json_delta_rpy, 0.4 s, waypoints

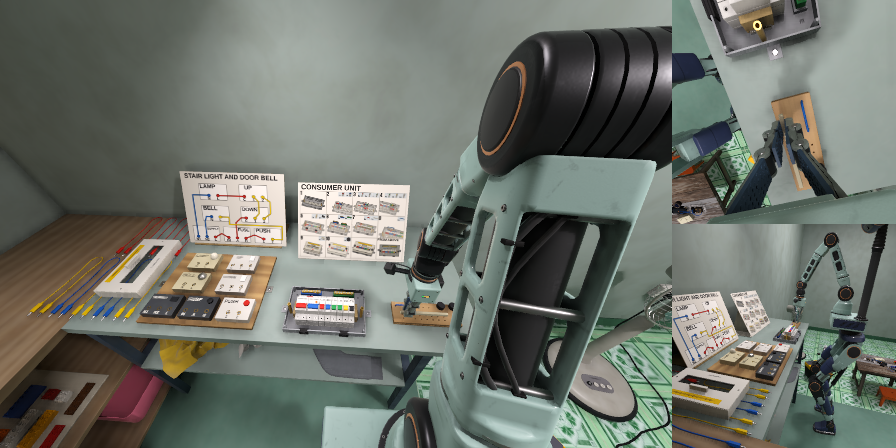R 358 -61 68, 1 0 -100, 100 -1 1, 6. Base. Camera 5 139 696, 76 4 -65, 5 -100 0

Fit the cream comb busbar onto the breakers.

{"arm": {"position": {"x": -8.1, "y": 75.8, "z": 65.5}, "rotation": {"roll": 0.0, "pitch": 0.6, "yaw": -0.6}, "grip": 0.00}, "base": {"forward": 0.0, "left": -0.2, "turn_left": 0.0}}
